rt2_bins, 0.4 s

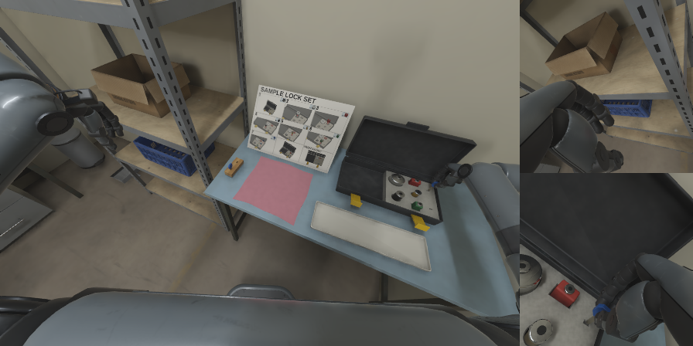R 535 -676 84, 4 -2 -100, 93 -37 4, 1, tips 17 37 123, 24 56 124, 6 54 124, -13 42 57. L 459 402 341, -1 0 -100, -94 -34 1, 34, tips 17 -22 124, 26 -72 125, 6 -72 124, -15 -72 121. Base. Camera 125 3 644, 61 3 -79, 4 -100 0

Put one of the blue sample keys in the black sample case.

0 128 128 122 128 128 128 255 128 128 128 128 128 128 128 128 128 128 129 127 128 128 128 128 128 128 164 128 128 128 128 128 128 128 128 128 128 128 128 128 128 128
